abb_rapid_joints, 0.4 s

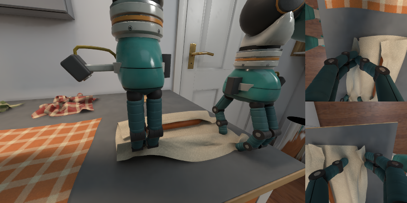R joints 57 73 -35 136 79 -99 -113, 353 -242 195, -1 0 -100, -100 -6 1, 35, tips 0 -26 145, 12 27 146, -12 26 146. L joints 109 33 -77 117 -93 87 111, 342 -34 230, 1 0 -100, 100 6 1, 0, tips 0 5 146, 12 -5 148, -12 -5 148. Torso joints 406. Base. Head -12 20. Camera 190 -19 352, 92 -20 -34, -21 -98 0
T_ROB_R: MoveAbsJ [56.6,72.5,-34.6,135.8,78.8,-98.5,-112.7], vmax, fine, tool0;
T_ROB_R: g_MoveTo 35.2;
T_ROB_R: Set_thumb [0.0,-26.0,144.7];
T_ROB_R: Set_index [11.5,26.6,146.3];
T_ROB_R: Set_middle [-11.5,26.1,146.2];
T_ROB_L: MoveAbsJ [109.1,32.7,-77.1,117.0,-93.1,87.3,111.1], vmax, fine, tool0;
T_ROB_L: g_MoveTo 0.0;
T_ROB_L: Set_thumb [0.0,5.4,146.0];
T_ROB_L: Set_index [11.5,-4.6,147.7];
T_ROB_L: Set_middle [-11.5,-4.7,147.6];
Set_torso [405.8];
Set_base [0.0,0.0,0.0];
Set_head [-12.1,20.1];

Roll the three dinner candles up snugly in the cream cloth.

T_ROB_R: MoveAbsJ [56.9,72.2,-34.8,135.1,78.8,-98.7,-113.2], vmax, fine, tool0;
T_ROB_R: g_MoveTo 25.1;
T_ROB_R: Set_thumb [0.0,-19.0,143.5];
T_ROB_R: Set_index [11.5,20.5,145.2];
T_ROB_R: Set_middle [-11.5,20.1,145.0];
T_ROB_L: Set_thumb [0.0,-12.6,136.3];
T_ROB_L: Set_index [11.5,10.6,140.6];
T_ROB_L: Set_middle [-11.5,10.8,139.9];
Set_head [-12.0,20.1];
